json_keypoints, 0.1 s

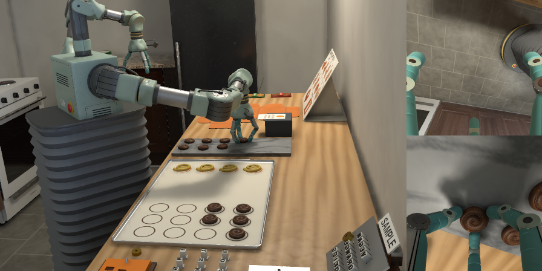R 544 -262 30, 0 0 -100, -67 74 0, 41, tips 0 -28 147, 25 14 146, -25 14 146. L 441 442 246, 0 0 -100, 0 -100 0, 142, tips 0 82 147, 71 -41 147, -71 -41 147. Base. Camera -541 -1781 651, 49 82 -31, 85 -53 -7
{"right": {"points": [544.2, -262.2, 149.7, 564.3, -284.7, 29.6, 523.4, -239.4, 29.8], "thumb": [0.0, -28.1, 146.6], "index": [24.9, 14.5, 146.2], "middle": [-24.8, 14.4, 146.1]}, "left": {"points": [441.3, 441.9, 366.3, 441.2, 360.7, 246.4, 441.1, 522.8, 246.1], "thumb": [0.0, 82.0, 146.6], "index": [71.1, -41.1, 146.5], "middle": [-71.1, -41.0, 146.5]}, "base": [0.0, 0.0, 0.000]}

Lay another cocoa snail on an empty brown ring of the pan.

{"right": {"points": [543.9, -263.2, 159.4, 558.9, -280.1, 39.3, 528.1, -245.9, 39.5], "thumb": [0.0, -24.3, 145.2], "index": [21.3, 11.8, 144.7], "middle": [-21.2, 11.8, 144.6]}, "left": {"points": [441.1, 441.9, 366.3, 441.0, 360.8, 246.4, 440.9, 522.9, 246.3]}, "base": [0.0, 0.1, 0.000]}
